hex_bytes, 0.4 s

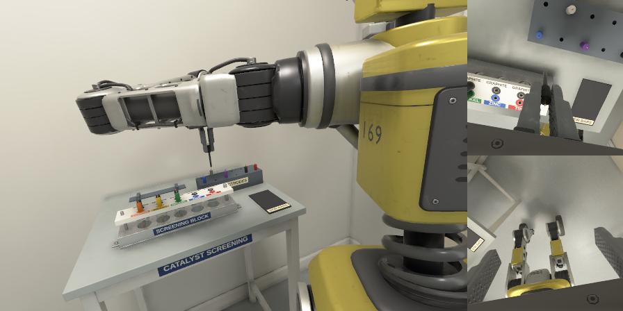R 434 -23 638, 0 100 0, 99 0 -17, 110. L -100 154 668, 0 100 1, 92 0 38, 11. Base. Camera 346, -3 27 96, 99 11 0

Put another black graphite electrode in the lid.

8008008008008008000005134CA7A77FF7F77FFEDD800800800
